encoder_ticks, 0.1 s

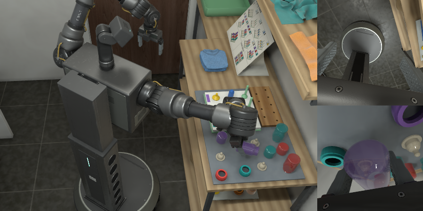R joints 19 113 -50 137 -66 -32 -156, 224 -641 73, 10 -49 -87, 98 20 0, 56. L joints 152 -4 -123 110 -31 46 -149, 387 -9 286, 0 0 -100, 0 -100 0, 110. Torso joints 674. Base. Camera -781 -737 1458, 56 32 -76, 52 -85 2
2263,3338,1483,3603,1301,1685,270,56,3779,2003,651,3305,1694,2573,354,110,674,0,0,2048

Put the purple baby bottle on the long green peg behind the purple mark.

2288,3391,1522,3592,1303,1808,309,50,3779,2003,651,3304,1694,2573,354,110,674,0,0,2048
